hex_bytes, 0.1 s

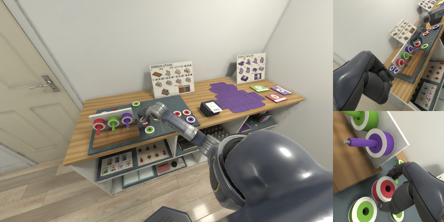R -143 548 507, -4 97 22, -75 -18 64, 56, tips 15 11 124, 24 82 126, 6 81 125, -10 40 58, -21 41 53. L -507 285 71, 16 91 39, -34 42 -84, 0, tips 21 -44 80, 18 -47 124, 6 -44 74, -10 -40 66, -22 -39 60. Base. Head -33 42. Camera 633, 0 67 74, 100 0 0

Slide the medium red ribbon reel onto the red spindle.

87D7C273F7487767F49378008008008008008008008008008008008007FA80F7F4800800800800800800FFF800800800800800800800800800800800800800800800800800800800800
